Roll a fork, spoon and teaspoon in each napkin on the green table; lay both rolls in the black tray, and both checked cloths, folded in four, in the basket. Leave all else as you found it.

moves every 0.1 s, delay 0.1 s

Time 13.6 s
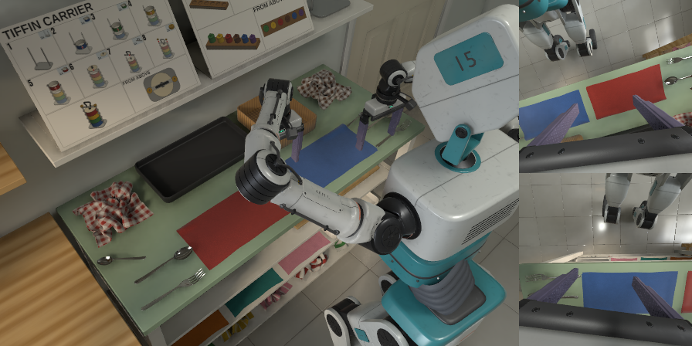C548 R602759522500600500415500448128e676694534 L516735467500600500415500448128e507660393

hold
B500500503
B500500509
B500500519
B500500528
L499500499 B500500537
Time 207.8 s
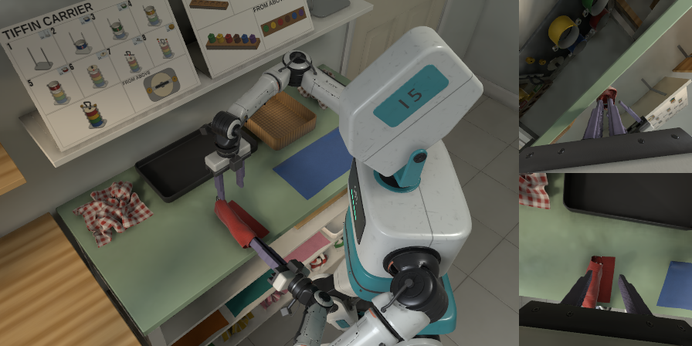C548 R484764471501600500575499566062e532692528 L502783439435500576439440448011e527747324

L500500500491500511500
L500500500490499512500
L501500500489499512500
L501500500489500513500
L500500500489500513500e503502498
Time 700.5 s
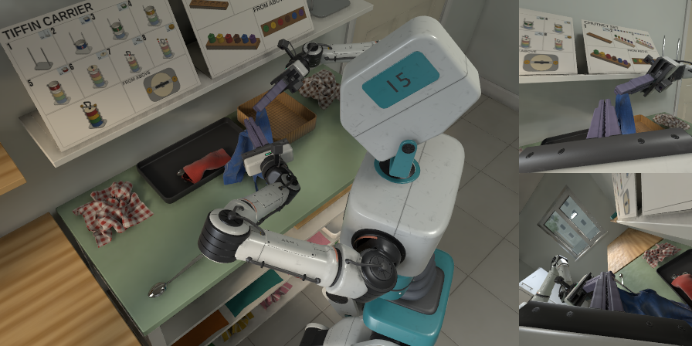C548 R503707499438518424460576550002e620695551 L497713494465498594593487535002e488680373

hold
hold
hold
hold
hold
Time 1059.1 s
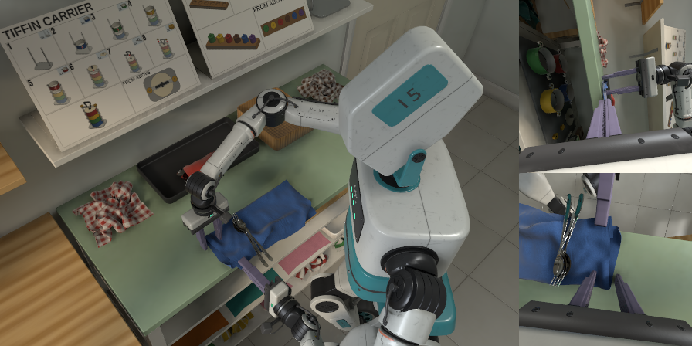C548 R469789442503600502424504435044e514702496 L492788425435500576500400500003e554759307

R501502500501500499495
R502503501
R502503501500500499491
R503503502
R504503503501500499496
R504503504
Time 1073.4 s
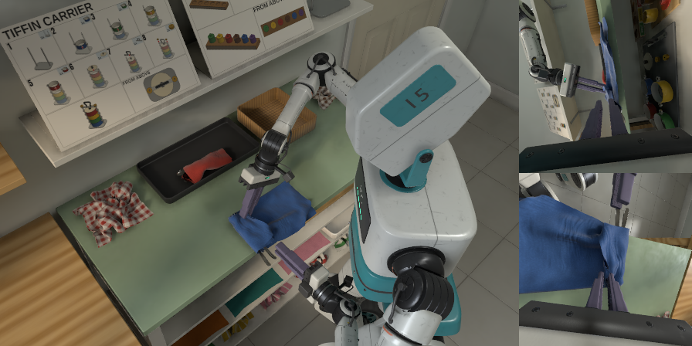C548 R494783463468591473431458441010e554703543 L520782433435499576497600498016e554760310

R488500500 B488500500
R487500501 B487500500
R486500501 B486500500
R486500501 B486500500
R485500501 B485500500
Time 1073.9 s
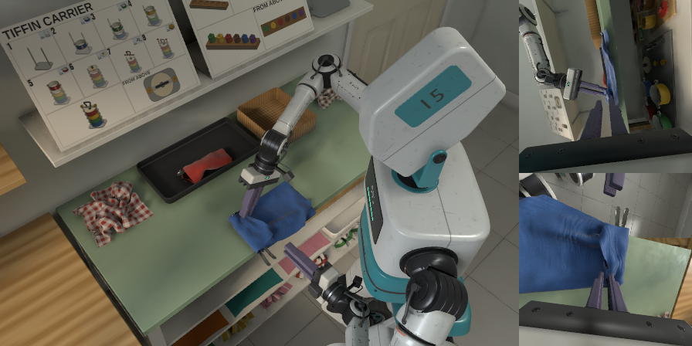C548 R494783463468591473431458441010e558703541 L526782433435499576497600498016e561760310

R484500501 B484500500
R484500501 B484500500
R484500501 B484500500
R483500501e493497495 B484500500
R483500500e492497494 B483500500
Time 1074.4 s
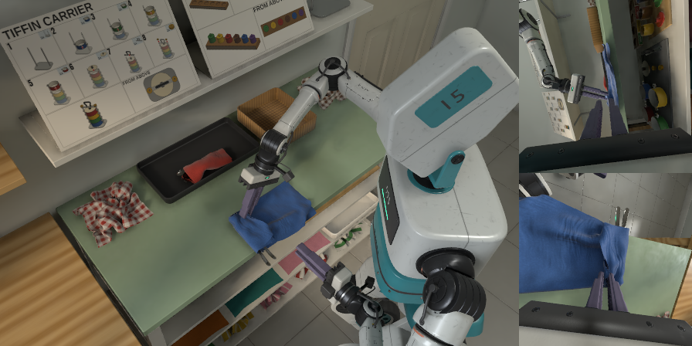C548 R494783463468591473431458441010e562703537 L535782432435499576497600498016e570760310

R483500500e491500493 B483500500
R484500501e492499493 B484500500
R485500501e493500494 B485500500
R485500501 B485500500
R485500501 B485500500
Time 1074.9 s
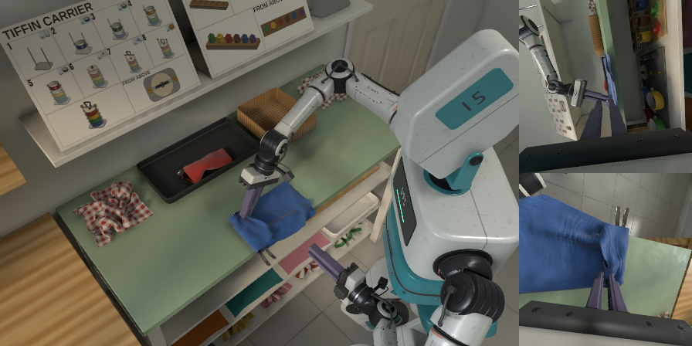C548 R494783463468591473431458441010e566703533 L544782432435500576497600498016e579761309

R486500501 B486500500
R487500501 B487500500
R487500501 B488500500
R488500500 B488500500
R490500500 B489500500
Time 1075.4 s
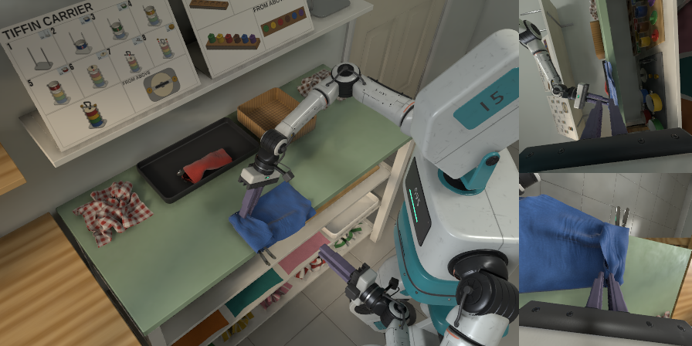C548 R494783463468591473431458441010e570703529 L552782431435499576497600498016e586760309

R491500500 B491500500
R492500500 B493500500
R493501501 B494500500
R495500501 B494500500
R496500500
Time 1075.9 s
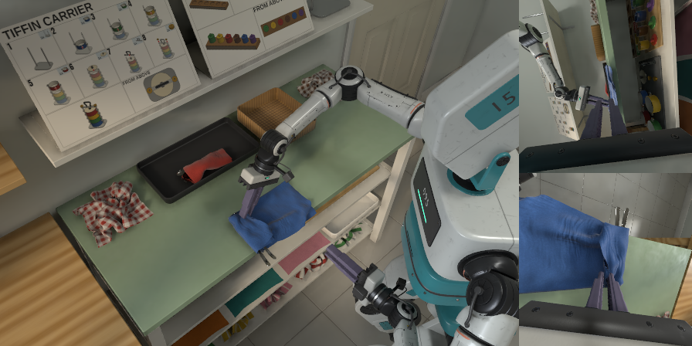C548 R494783463468591473431458441010e573704527 L556782431435499576497600498016e591760308

R497500500 B497500500
hold
hold
hold
hold
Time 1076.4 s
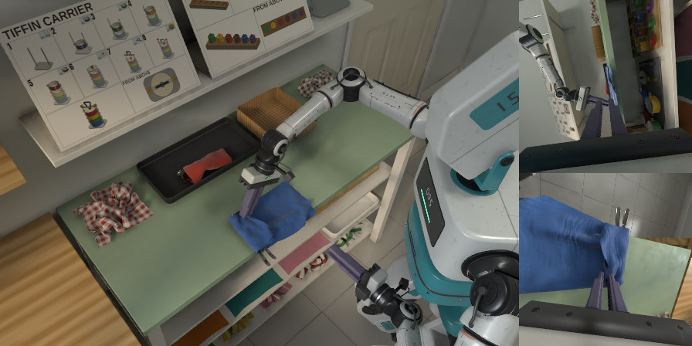C548 R494783463468591473431458441010e574704526 L558782431435499576497600498016e592760308

hold
hold
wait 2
L499500501502500498500
L497500502504500495500
L496500502506501491500e503501500
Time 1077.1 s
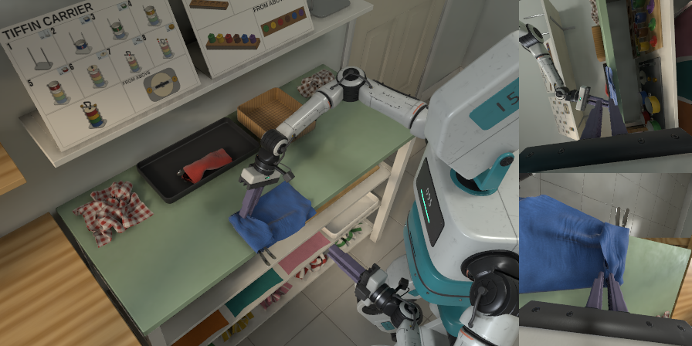C548 R494783463468591473431458441010e574704526 L558782431435499576498600499016e592760309

L495501503509501488500e506502499
L494501503511501486500e506503500
L492501503513501484500e505503500
L491501503515501481500e506504500
L490501503516501478500e508504500
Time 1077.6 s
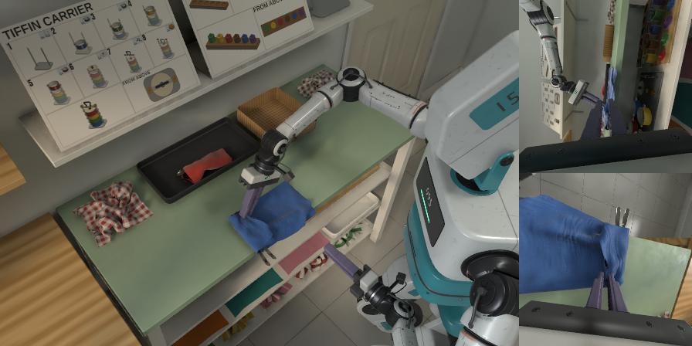C548 R494783463468591473431458441010e574704526 L554782433437501577522596517016e595761308

L489501502517500476500e508504500
L488501501519500474500e508504500
L487501501521500472500e509504500
L486501499521500471500e510504500
L486501498521500470500e511504499
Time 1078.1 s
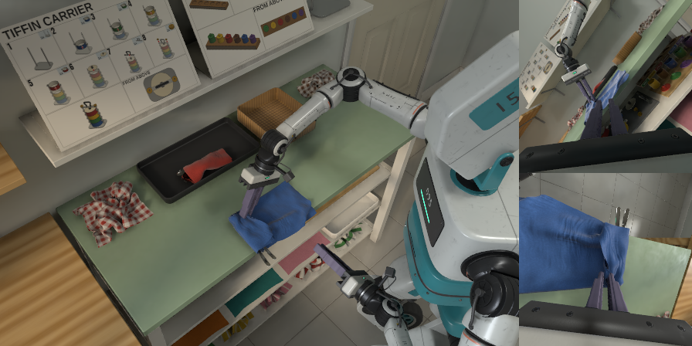C548 R494783463468591473431458441010e574704526 L548783434438503578561565546016e599764308

L486501496522500470500e510503499
L486501494522499470500e510503499
L486501493521499470500e511503499
L486501492521499470500
L487501492520499471500
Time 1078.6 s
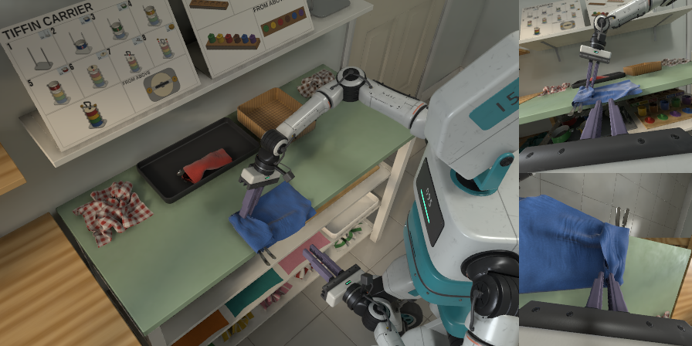C548 R494783463468591473431458441010e574704526 L540783432441506580580500560016e605765308

L489501491519498472500
L490501490518498474500
L490500490517498476500e509502499
L491500490515499478500e505500498
L493500491513499481500e506500499
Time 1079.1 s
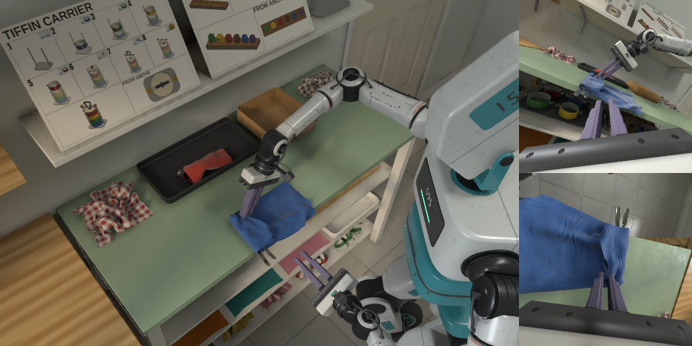C548 R494783463468591473431458441010e574704526 L534784427442508581563441550016e610767307

L495500492511499484500
L496500494509499487500
L496501495507499490500
L498501496505499493500
L499500498502499496500
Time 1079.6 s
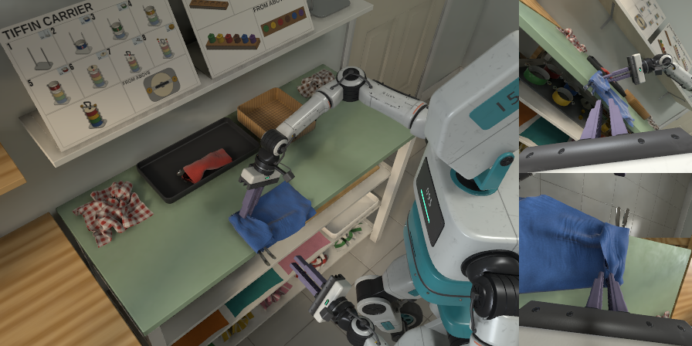C548 R494783463468591473431458441010e574704526 L531784423444509582541417537016e614767308

hold
L499500499500500500500
hold
hold
hold
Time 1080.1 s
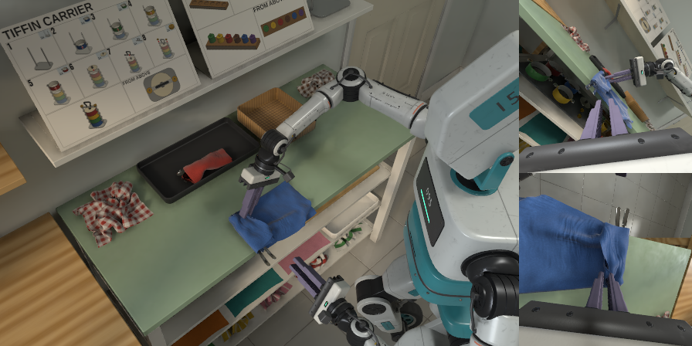C548 R494783463468591473431458441010e574704526 L531784422443509582538415536016e613767307

L500500501501500499500
L500500500502499497500
L499500499504499494500
L497500499507498491500
L496501499509498487500
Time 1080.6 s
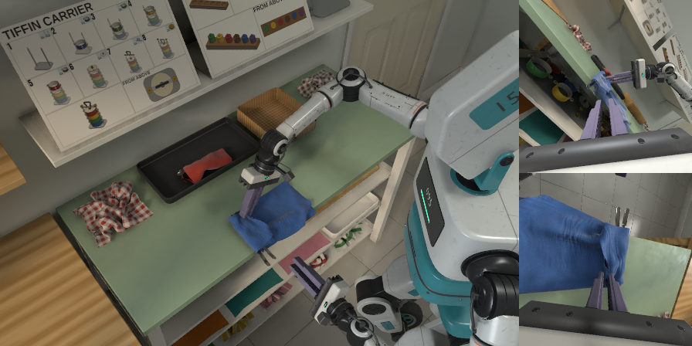C548 R494783463468591473431458441010e574704526 L530784422443509582532411532016e613767307

L497501498511497484500
L496501497513496482500
L495501498516496479500
L494502497518495476500
L494503496519494473500
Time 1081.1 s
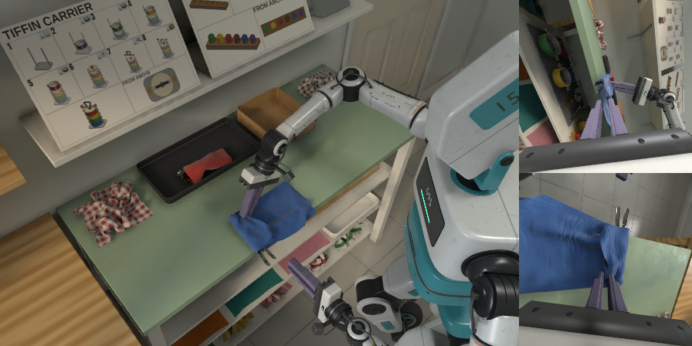C548 R494783463468591473431458441010e574704526 L528785421441509580497400508016e614768308

L493503496521494471500
L493504496524494469500
L493505496526493467500
L493506496527492465500
L494507497529492463500
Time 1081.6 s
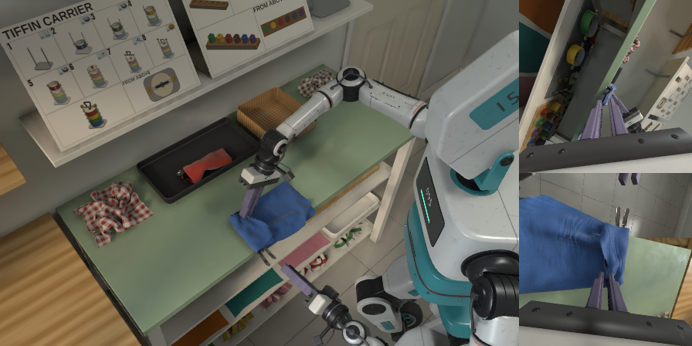C548 R494783463468591473431458441010e574704526 L524787418437510577444426464016e614769309

L494508496530492461500
L495508496532492459500
L496509497533491458500
L496509498534490457500
L497509498536490456500
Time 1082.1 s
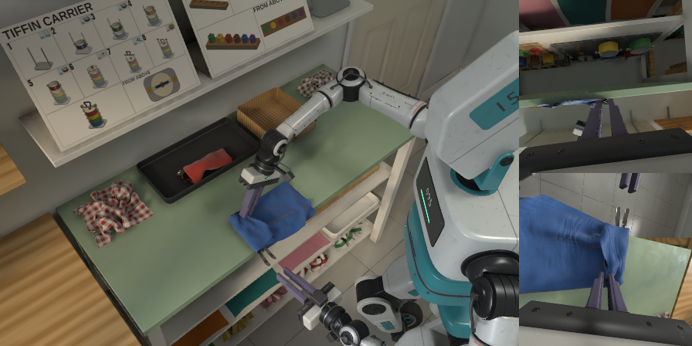C548 R494783463468591473431458441010e574704526 L521791417434516574428515432016e615770311

L498509499537490456500
L499509500537490456500
L500508501537490455500
L501507502538490454500
L502505503538490454500
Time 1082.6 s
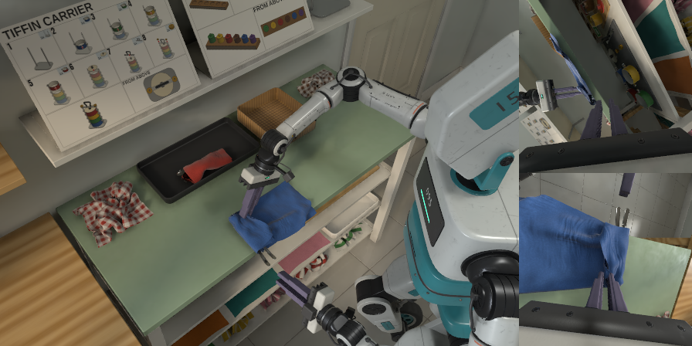C548 R494783463468591473431458441010e574704526 L520796416435520574491594467016e615771313

L502504503537490455500
L502503504537490456500
L503501504537491456500
L503499504537491457500
L501498504536491458500e501502503
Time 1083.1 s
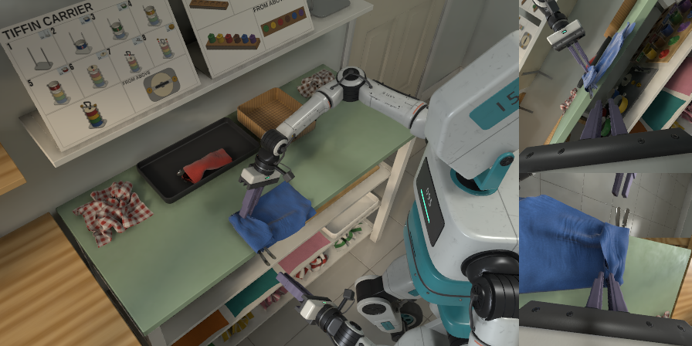C548 R494783463468591473431458441010e574704526 L522797418440520577568564536016e616773315

L502497504535492460500e500502503
L501495504533493461500e501502503
L501494503532494462500e501502503
L500493503531494465500e501502503
L499493502530494467500e502502503
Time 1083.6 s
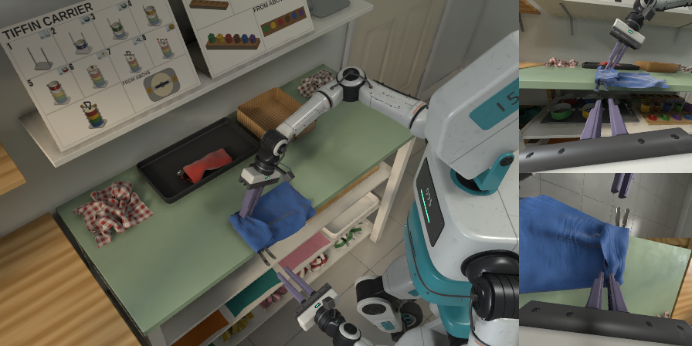C548 R494783463468591473431458441010e574704526 L522795420442515580575472559016e617774317

L498492501528495469500
L498492500526496471500
L498492500525497473500
L497493499523497476500
L497493499520497479500
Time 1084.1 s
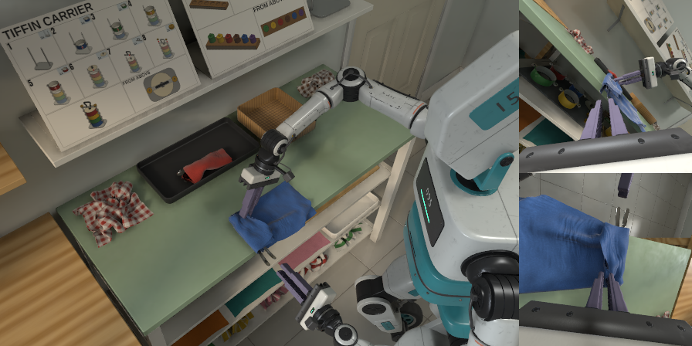C548 R494783463468591473431458441010e574704526 L521791421442506581537413533016e618775319

L498494499517498482500e498499499
L498495499515499484500
L497496498513499487500
L498496499510499490500
L499497499507499493500
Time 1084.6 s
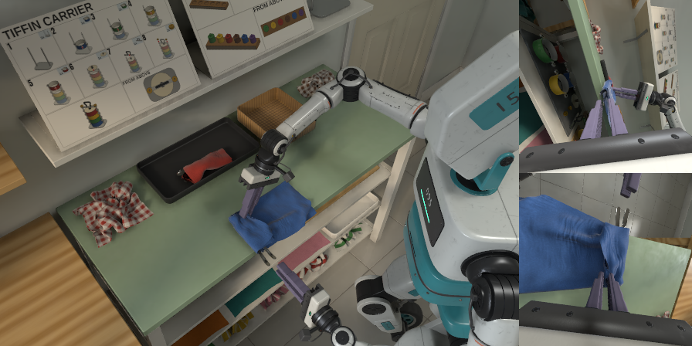C548 R494783463468591473431458441010e574704526 L520788420440501580506400506016e618775319

L499498499504499495500
L499500500502500498500
L500500500
L500500500500500500500
hold
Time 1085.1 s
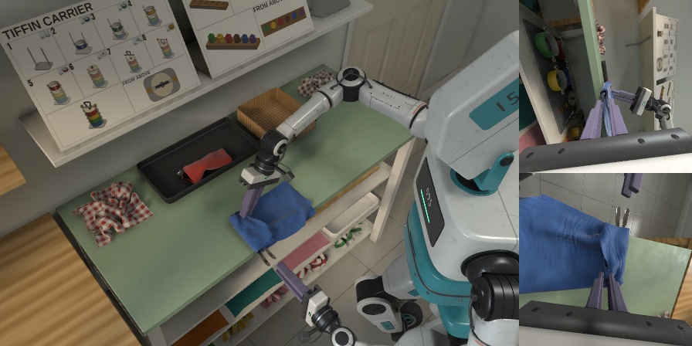C548 R494783463468591473431458441010e574704526 L520787420440500580500400500016e618775320

hold
L500500501500500500505
L499500501500500500514
L498500502
L497501503500500500517
L496501503
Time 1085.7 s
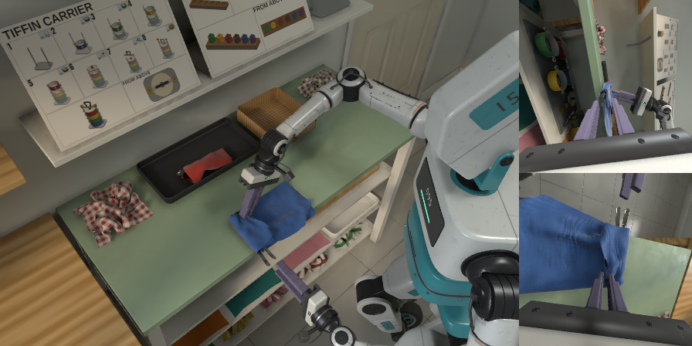C548 R494783463468591473431458441010e574704526 L519787420440500580500400500030e618775320

L496500503500500500508
L496500504
L495500506
L492500510
L489500513
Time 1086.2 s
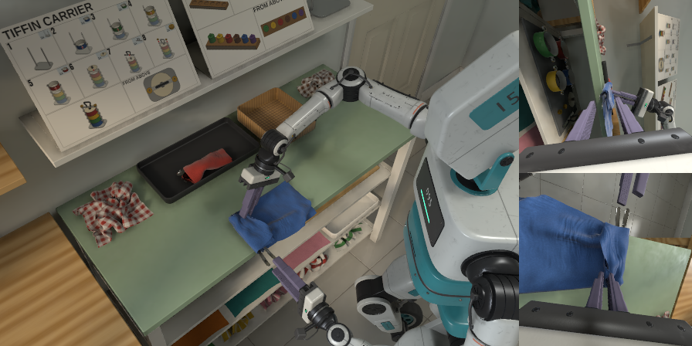C548 R494783463468591473431458441010e574704526 L517788422440500580500400500047e615776322

L488500516
L487499516
L487500516
L488500514
L492500511
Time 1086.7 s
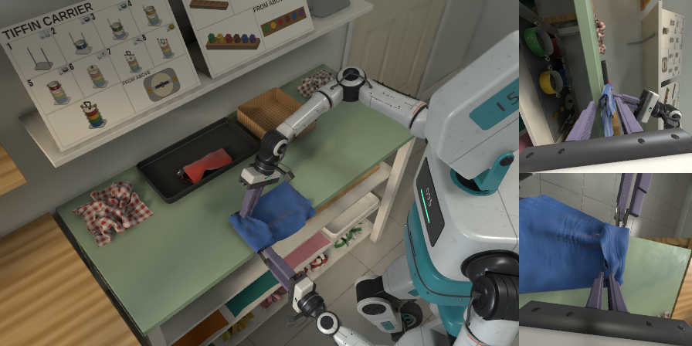C548 R494783463468591473431458441010e574704526 L510787431440500580500400500047e607777328

L494500508
L494500507
L494500507
L496500505
L498500503
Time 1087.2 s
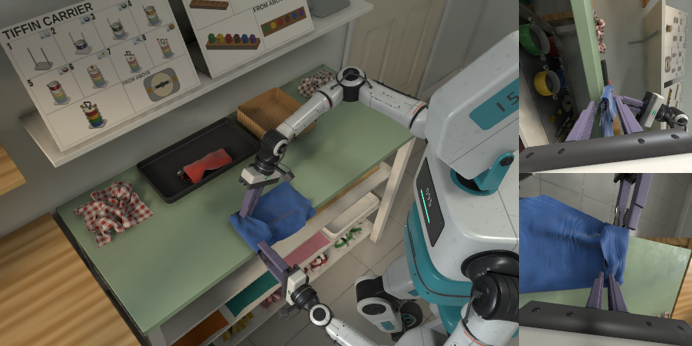C548 R494783463468591473431458441010e574704526 L506787436440500580500400500047e603777333

L499500502
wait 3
L500500500500500500494
hold
L499500500
hold
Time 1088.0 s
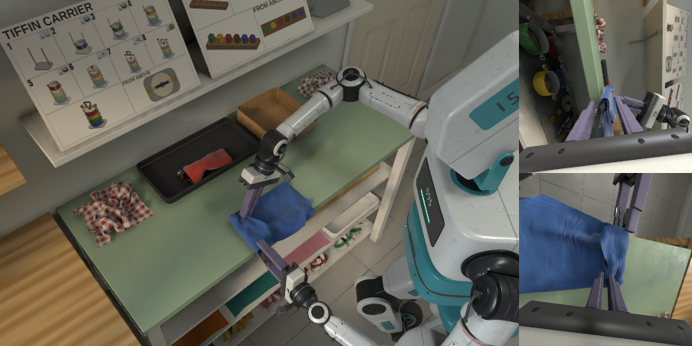C548 R494783463468591473431458441010e574704526 L506787437440500580500400500047e602777334

hold
hold
L500499500500500500494
hold
L500499500500500501494
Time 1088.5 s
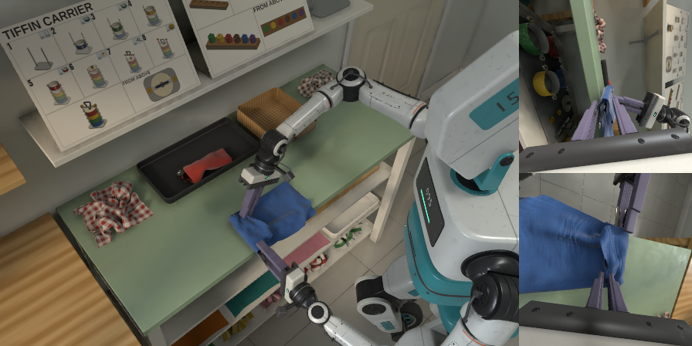C548 R494783463468591473431458441010e574704526 L505787437440500580500400500035e602777334

L500498500501500501500
L500498500501500501494
L500497500
L500497500501500500494
L500497500
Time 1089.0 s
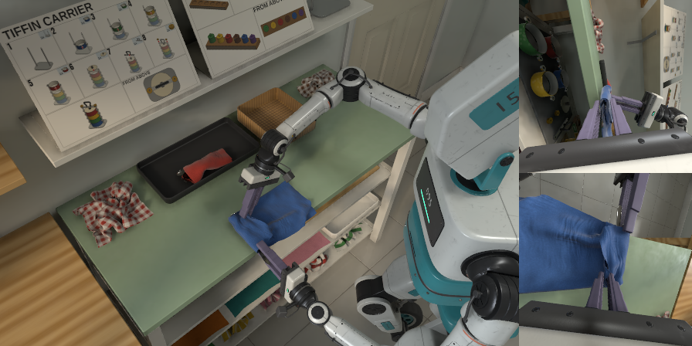C548 R494783463468591473431458441010e574704526 L505786437440498580501400499017e603778334

L500498500501500501494
L499497500
L499497501501500501496
hold
L500500501500500500497
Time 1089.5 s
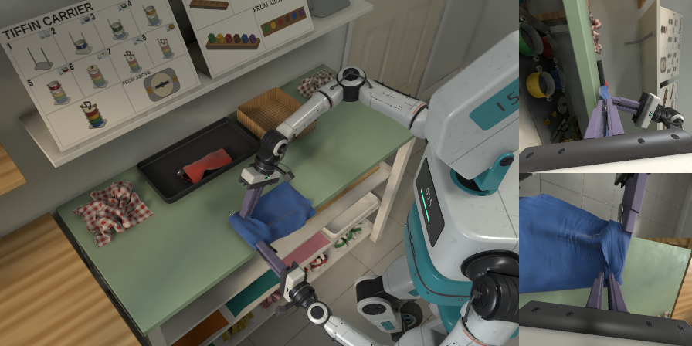C548 R494783463468591473431458441010e574704526 L505785437440496580502400497007e603778335

hold
hold
L500499500500500500497
L500499500500500500504
hold
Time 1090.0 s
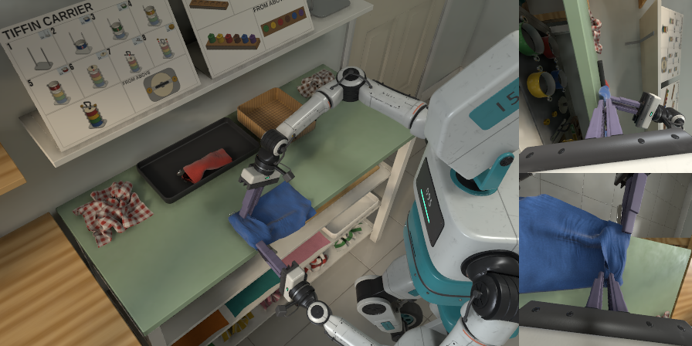C548 R494783463468591473431458441010e574704526 L505785437440497580502400498005e603778335

hold
hold
hold
hold
hold
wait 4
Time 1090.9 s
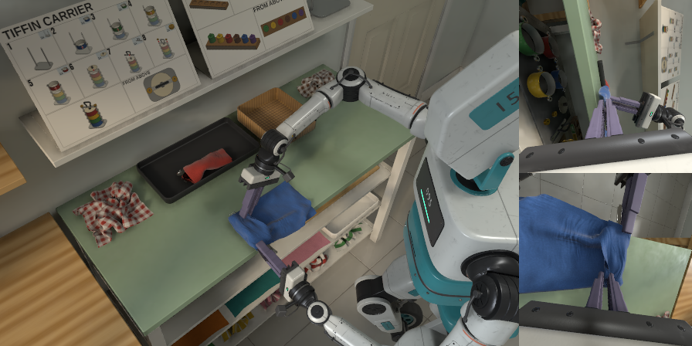C548 R494783463468591473431458441010e574704526 L505785437440497580502400498005e603778335

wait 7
R501500500
R501500501500500500510
R502500502500500500506
R504500503500500500511
R505500504500500499500
R506501505501500498504
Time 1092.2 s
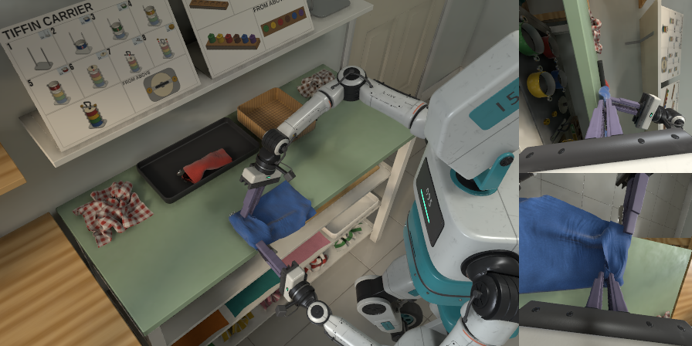C548 R495783464468591473431458441019e575704527 L505785437440497580502400498005e603778335

R507501507502500498500
R509501508502500498500
R509498508503500496500
R508494508505500494506
R506489509507500493500
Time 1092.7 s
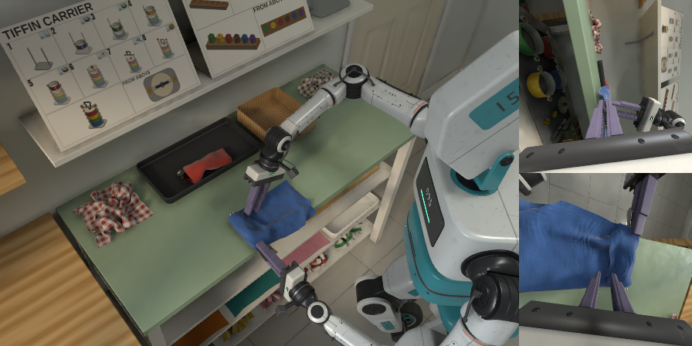C548 R499783467472593476430463439023e576703528 L505785437440497580502400498006e603778335

R504484511508500493508
R499478515508501494500
R493475519509501496509
R489474521509501497500
R488475521509501498504
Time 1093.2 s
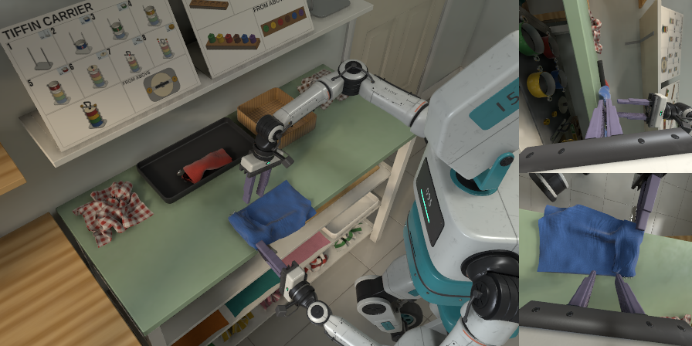C548 R500774475483598490426480436046e573697524 L505785437440497580502400498006e603778335

R490480517507501499500
R494487511505500499500
R497494506
R499498502
hold
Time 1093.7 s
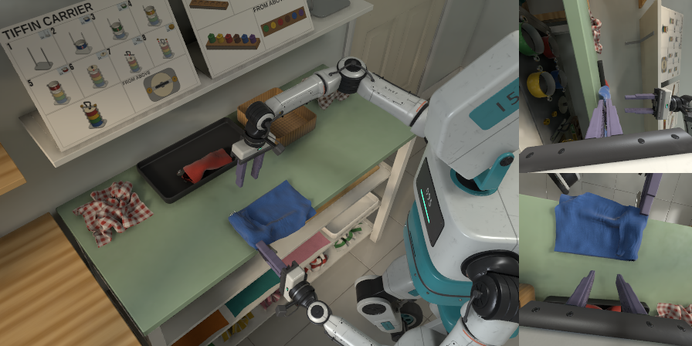C548 R495764483485599501425489435050e570692520 L505785437440497580502400498006e603778335

hold
L501499500499500503500
L501499500496500506500
L501499501493499509500
L501498501491499512500
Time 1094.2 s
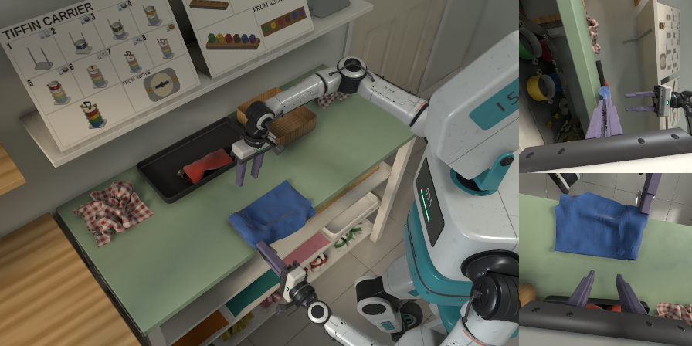C548 R495764483485599501425489435050e570692520 L505784437440497580508400502006e603778335

L502497501490499513500
L501497501490500513500
L501497501490500514500
L501497501490499514500
L502497502490499514500
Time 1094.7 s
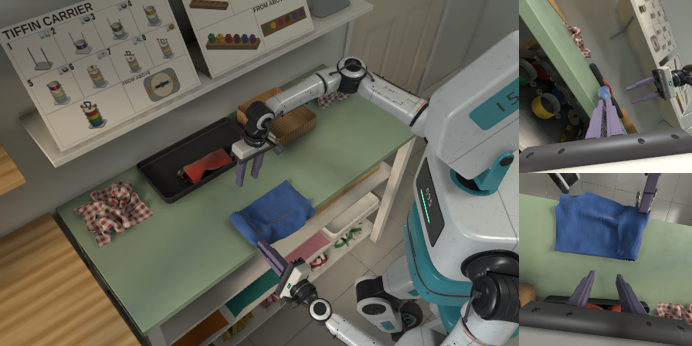C548 R495764483485599501425489435050e570692520 L506783438439497580532408521006e604778335

L501498501490499514500
L501498501490499514500
L502498501489500514500
L502499501489500513500
L501499501490499513500
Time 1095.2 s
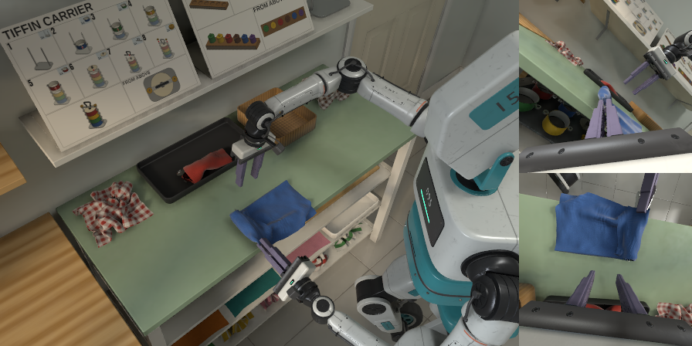C548 R495764483485599501425489435050e570692520 L507782438439498579554426539006e605779337

L501499501490499514500
L501499501489500514500
L501499501489500514500
L501499501489499514500
L502500501490499513500
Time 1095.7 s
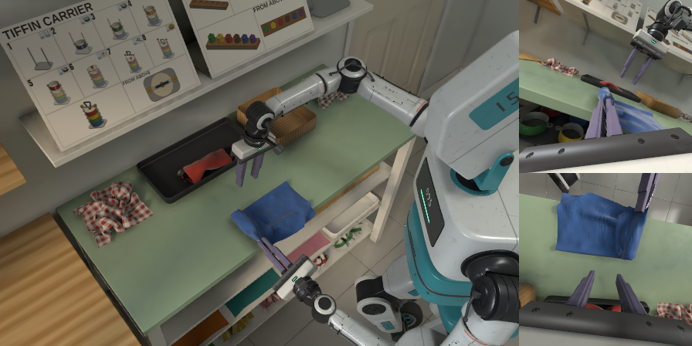C548 R495764483485599501425489435050e570692520 L507782439439498579570452553006e606780338

L501500501490499513500
L501500501489500514500
L501501501489500513500
L501501501489499513500
L501501501489499512500
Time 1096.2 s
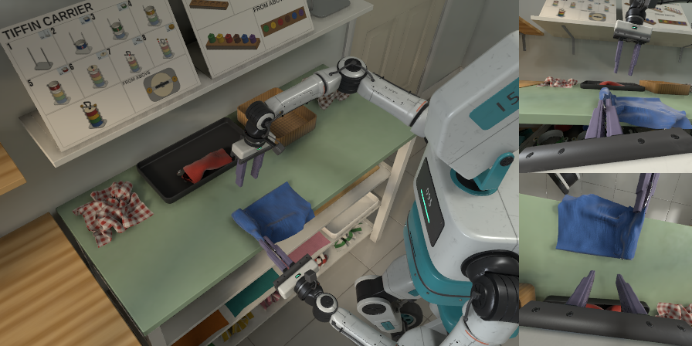C548 R495764483485599501425489435050e570692520 L508782440439498579578483560006e609780340

L501501501492500509500
L500501500495500507500
L500501500497499504500
hold
hold
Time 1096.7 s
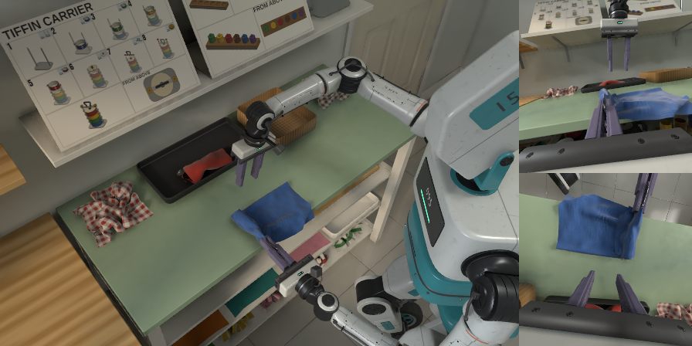C548 R495764483485599501425489435050e570692520 L509782440438498579579500562006e610781342

hold
hold
L500501500498500502500
L500501500495500505500
L501501500492500509500
L502501501490499512500
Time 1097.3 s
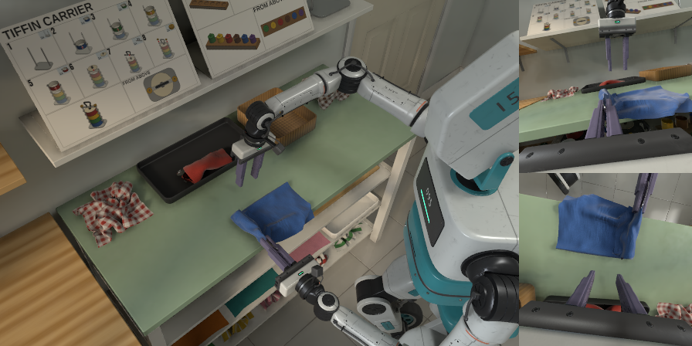C548 R495764483485599501425489435050e570692520 L509782440438498579579505562006e610781341

L502501502489499513500
L501501502488499514500
L501502501488500514500
L502501501489500514500
L502501501489499514500
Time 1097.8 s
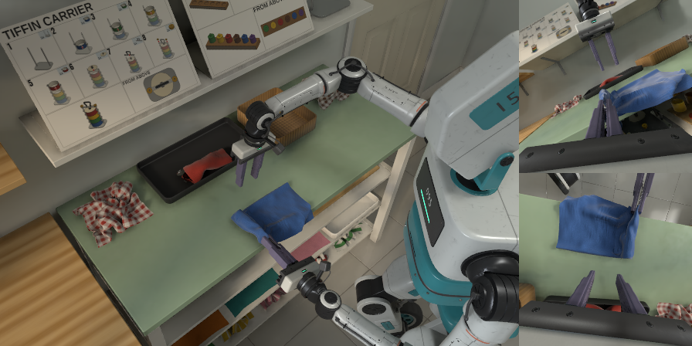C548 R495764483485599501425489435050e570692520 L510782441438499578573537558006e611781343

L502501501488499514500
L501501502488499514500
L501501502489500514500
L502501502489500514500
L502501501489499514500e499500497
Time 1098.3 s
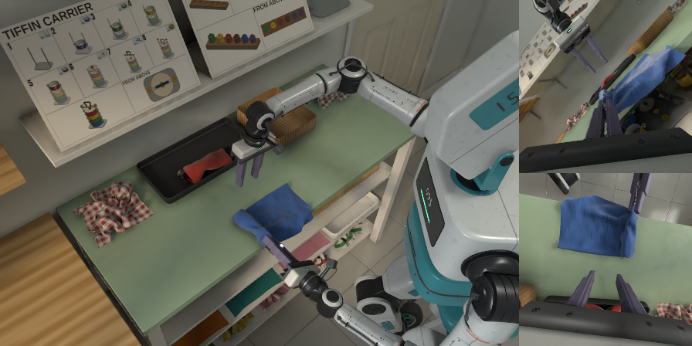C548 R495764483485599501425489435050e570692520 L511783442438499578558566547006e613782344

L502500501489499514500e498499496
L501500502488500514500e500500499
L502500502488500514500
L502499502489499514500
L502500502489499514500
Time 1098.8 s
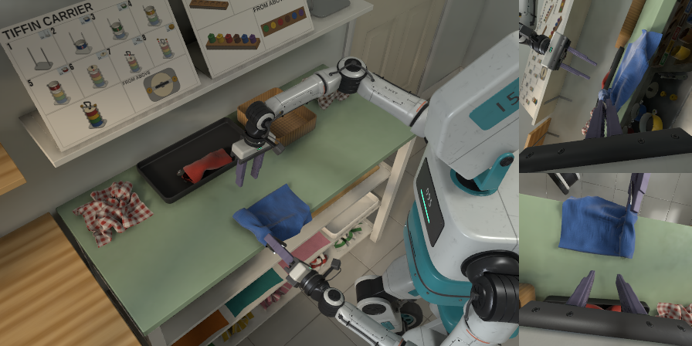C548 R495764483485599501425489435050e570692520 L512783443438500578537588530005e613782344

L502499502489500514500
L502499502489500514500
L502499502489500514500
L502499502489500514500
L502499502489499514500e496498495
